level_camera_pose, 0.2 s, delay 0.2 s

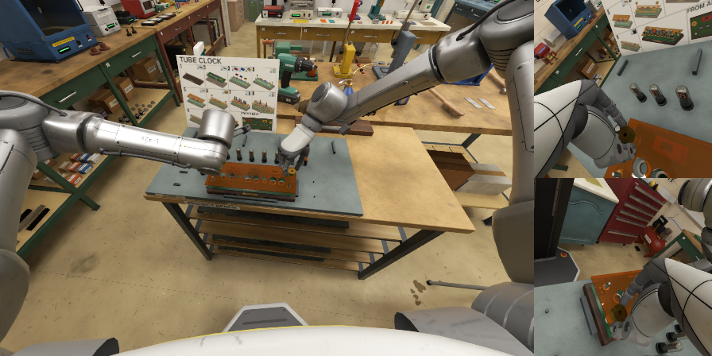R 84 466 425, 0 100 0, -84 0 -55, 15, tips 15 28 134, 16 73 135, 7 47 80, -11 43 71. L -177 466 456, 0 100 0, 69 0 -72, 14, tips 15 -29 134, 17 -73 135, 7 -46 79, -11 -44 71. Base. Head -4 50. Camera 554, 0 77 64, 100 0 0
R521617356500600500416500445015t500500500i500500500m500500500r500500500 L456617364500600500569500428014t500500500i500500500m500500500r500500500 B500500500 E500500

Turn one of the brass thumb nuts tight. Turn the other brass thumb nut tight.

R521617356500600500411500455000t501511497i501490498r500500499 L456617364500600500560500420011t501497500i500502500
